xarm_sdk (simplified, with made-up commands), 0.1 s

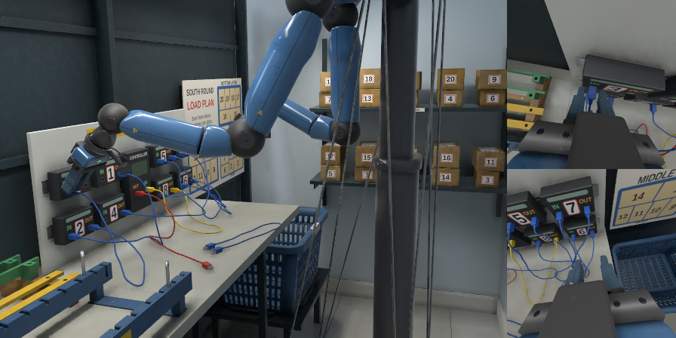R 504 -303 248, 71 0 -71, -1 -100 0, 34. L 661 392 227, 63 0 -77, -1 -100 0, 26. Base. Camera -189 1410 495, 33 -93 -19, -94 -33 -3
right.set_servo_cartesian([504.1, -303.4, 248.2, -179.9, -44.8, -0.4])
right.set_gripper_position(307)
left.set_servo_cartesian([661.2, 391.7, 227.2, 179.9, -39.2, -0.3])
left.set_gripper_position(233)
base.move(0.0, 0.0, 0.0)

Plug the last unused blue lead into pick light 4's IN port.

right.set_servo_cartesian([504.5, -303.4, 247.9, -179.9, -44.8, -0.4])
left.set_servo_cartesian([650.5, 389.1, 236.9, 179.9, -39.2, 0.2])
left.set_gripper_position(306)
base.move(0.1, 0.0, 0.0)
